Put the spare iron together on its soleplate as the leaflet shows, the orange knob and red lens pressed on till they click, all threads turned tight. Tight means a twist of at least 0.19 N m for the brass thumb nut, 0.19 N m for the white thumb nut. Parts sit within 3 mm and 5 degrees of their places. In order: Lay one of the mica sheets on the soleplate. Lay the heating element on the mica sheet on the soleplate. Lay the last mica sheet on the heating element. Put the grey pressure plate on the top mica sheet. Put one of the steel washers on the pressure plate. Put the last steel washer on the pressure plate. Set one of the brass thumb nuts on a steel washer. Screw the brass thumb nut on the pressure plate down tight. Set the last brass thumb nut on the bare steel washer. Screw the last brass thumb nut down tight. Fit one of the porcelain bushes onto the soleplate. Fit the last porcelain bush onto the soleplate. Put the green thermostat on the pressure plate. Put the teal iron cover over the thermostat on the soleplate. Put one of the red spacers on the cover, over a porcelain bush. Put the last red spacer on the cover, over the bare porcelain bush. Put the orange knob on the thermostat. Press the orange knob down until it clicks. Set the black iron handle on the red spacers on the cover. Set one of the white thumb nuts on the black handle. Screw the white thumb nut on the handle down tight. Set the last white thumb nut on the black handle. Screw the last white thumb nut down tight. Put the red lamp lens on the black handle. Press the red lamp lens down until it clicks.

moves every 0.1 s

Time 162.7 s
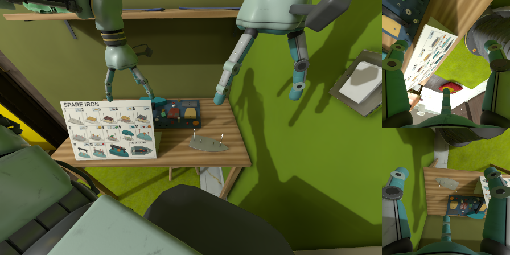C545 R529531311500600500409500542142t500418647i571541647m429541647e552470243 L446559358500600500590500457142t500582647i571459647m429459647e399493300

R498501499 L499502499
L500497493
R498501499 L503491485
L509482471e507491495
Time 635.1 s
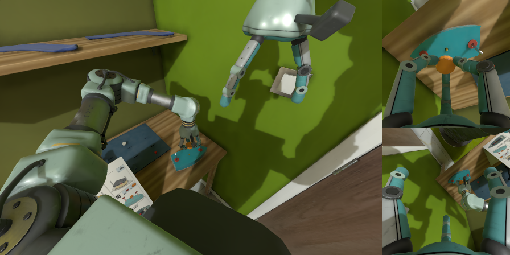C544 R532532312500600500409500542142t500418647i571541647m429541647e558471246 L497633353500600500428500430032t500523646i522488646m479487646e432550344

L499527497
L500530498
L500531499
L500530498500500500500
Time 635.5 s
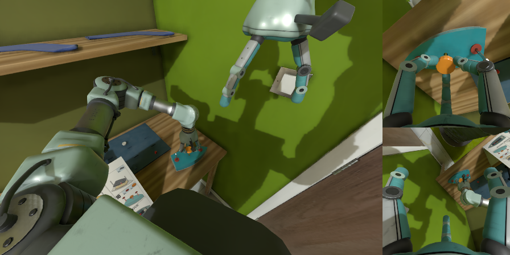C544 R532532312500600500409500542142t500418647i571541647m429541647e558471246 L496643352500600500428500430032t500523646i521487646m479488646e433556344

L500524498
L500517499
L501510499
L500507499
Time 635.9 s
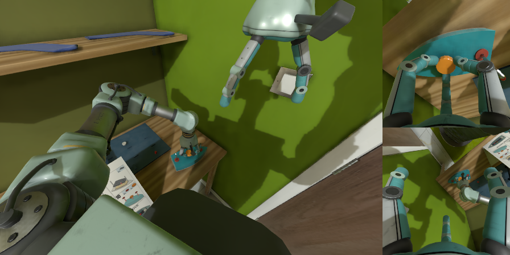C544 R532532312500600500409500542142t500418647i571541647m429541647e558471246 L496650352500600500428500430032t500523646i521487646m479488646e434561344

hold
L500502499
hold
hold
L501502499
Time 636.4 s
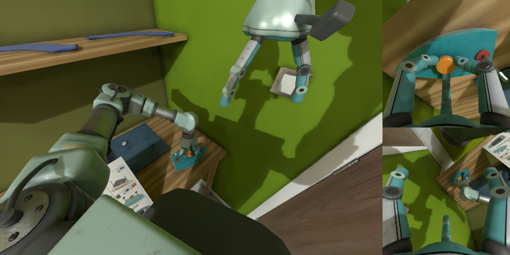C544 R532532312500600500409500542142t500418647i571541647m429541647e558471246 L496651352500600500428500430032t500523646i521487646m479488646e434561344

L501504499
hold
L500502498
hold
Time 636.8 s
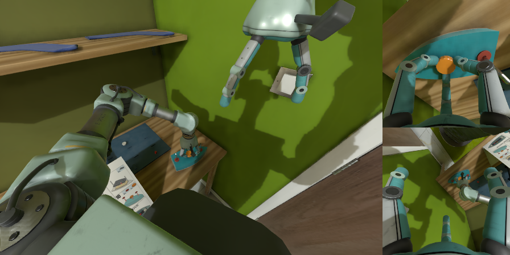C544 R532532312500600500409500542142t500418647i571541647m429541647e558471246 L496652352500600500428500430032t500523646i521487646m479488646e434562344

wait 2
Lt500490496i486508494m514507494
Lt500497499i495503498m505503498
Lt500501500i501500500m499500500
Lt500502500i502499500m498499500
Lt500503500i503499500m498498500
Lt500503500i503498500m498498500
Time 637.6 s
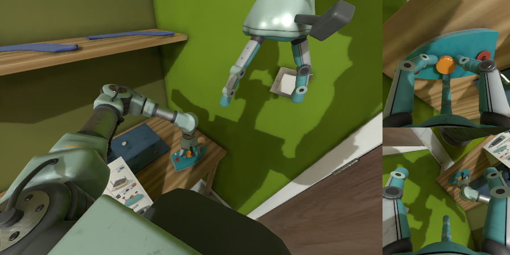C544 R532532312500600500409500542142t500418647i571541647m429541647e558471246 L496652352500600500428500430039t500526646i524486646m476486646e434562344

Li502499500m498499500
Lt500503500
L501500499
L501496499i501500500
L501492499t500501500
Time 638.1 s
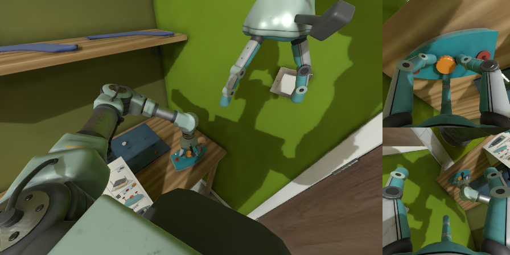C544 R532532312500600500409500542142t500418647i571541647m429541647e558471246 L497651352500600500428500430044t500530646i526485646m474485646e434562344

L500488499
L500488499
L500491499
hold
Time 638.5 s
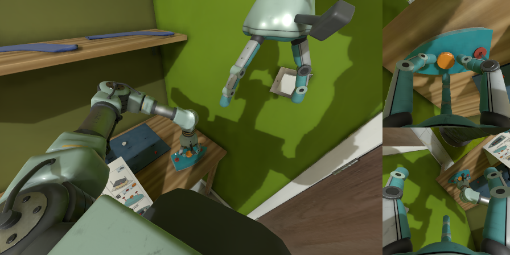C544 R532532312500600500409500542142t500418647i571541647m429541647e558471246 L496647353500600500428500430044t500530646i526485646m474485646e434559344

hold
hold
Lt500496500i497502500m503502500
Lt500488500i490505500m510506500
Li490505500
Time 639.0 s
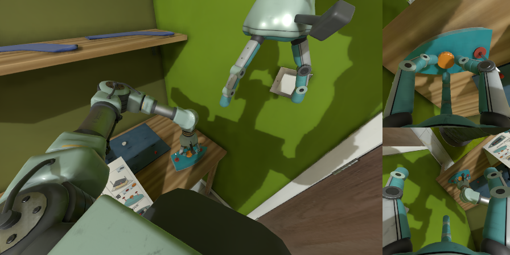C544 R532532312500600500409500542142t500418647i571541647m429541647e558471246 L496647352500600500428500430031t500523647i521488647m479488647e434559344

Lt500488500i490506500m510506500
Lt500499500i497502500m502501500
Lt500491496i488507494m512507494
Lt500497500i497502500m503502500
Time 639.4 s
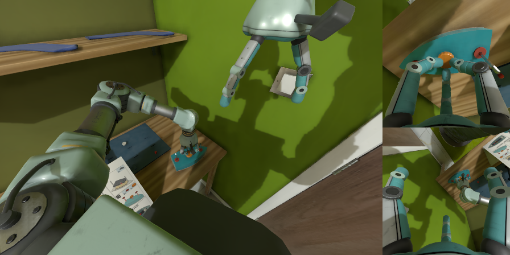C544 R532532312500600500409500542142t500418647i571541647m429541647e558471246 L496647352500600500428500430010t500514645i511494644m489494644e434559344

Lt500497501i498501501m502501501
Lt500500502i501500503m499499503
Lt500489494i486508491m515508491
Lt500499500i499501500m501500500
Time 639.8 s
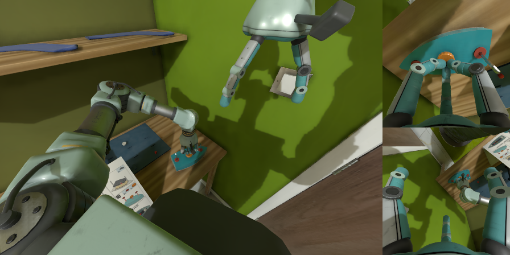C544 R532532312500600500409500542142t500418647i571541647m429541647e558471246 L496647352500600500428500430000t500508644i506497644m494496644e434559344

L501501498
Lm496498503
L502501498
L501500498
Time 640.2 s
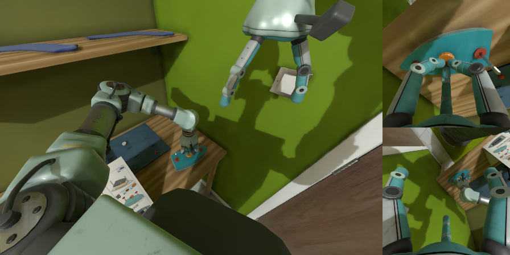C544 R532532312500600500409500542142t500418647i571541647m429541647e558471246 L497647352500600500428500430007t500512646i510495646m490494647e434559344

hold
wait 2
L500504499
L500508499
L501510499
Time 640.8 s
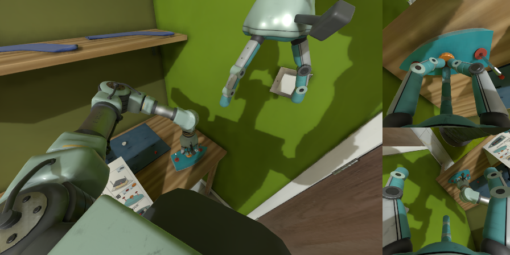C544 R532532312500600500409500542142t500418647i571541647m429541647e558471246 L497648352500600500428500430008t500512646i510495646m490494647e434560344

L501509499
hold
Lm500499500
hold
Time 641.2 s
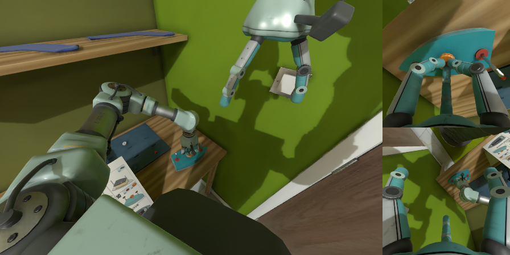C544 R533532312500600500409500542142t500418647i571541647m429541647e558471247 L497649353500600500428500430007t500512646i510495646m490495646e435560345

Li500499501
Lm499498501
L499507498i501499501
L499509498t500500501
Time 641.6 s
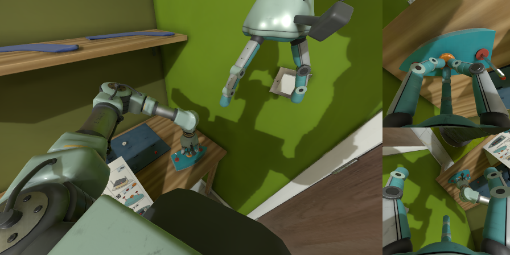C544 R533532312500600500409500542142t500418647i571541647m429541647e558472247 L497649353500600500428500430007t500512646i510494646m490495646e435560345

L499512498
L499514497
L499516497
L499518497t500501501
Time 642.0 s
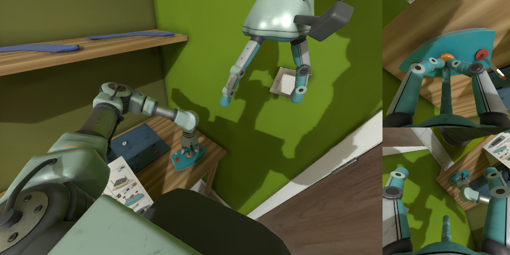C544 R533532313500600500409500542142t500418647i571541647m429541647e558472247 L497649353500600501428501430007t500511646i510494646m490494646e435561345

L499521497
L498523497
L498525497t500502502i502500502m500498502
Lt500501501i501500501m500499501
